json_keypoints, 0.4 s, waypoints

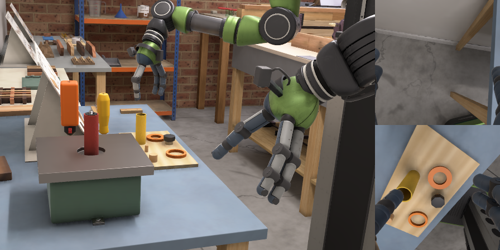R 326 -482 150, 0 -1 -100, -95 -32 0, 82, tips 0 -50 146, 12 49 146, -12 49 146. L 647 242 221, 59 -17 -79, -27 -96 1, 126, tips 0 75 145, 12 -74 147, -12 -74 147. Base. Camera 1111 682 466, -60 -75 -28, -78 62 5
{"right": {"points": [325.8, -480.8, 270.3, 374.2, -465.1, 150.2, 277.6, -498.1, 150.4], "thumb": [0.0, -50.1, 145.8], "index": [11.5, 49.0, 146.4], "middle": [-11.5, 49.2, 146.4]}, "left": {"points": [577.0, 262.6, 315.8, 627.6, 172.0, 221.1, 666.9, 312.7, 220.3], "thumb": [0.0, 75.2, 145.4], "index": [11.5, -74.1, 146.5], "middle": [-11.5, -74.1, 146.5]}, "base": [0.0, 0.0, 0.000]}

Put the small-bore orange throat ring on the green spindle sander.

{"right": {"points": [315.6, -455.4, 266.1, 355.6, -423.9, 146.0, 275.6, -487.2, 146.1], "thumb": [0.0, -50.3, 145.8], "index": [11.5, 49.0, 147.1], "middle": [-11.5, 49.0, 147.1]}, "left": {"points": [576.9, 262.4, 315.8, 627.7, 171.9, 221.1, 667.0, 312.6, 220.4]}}
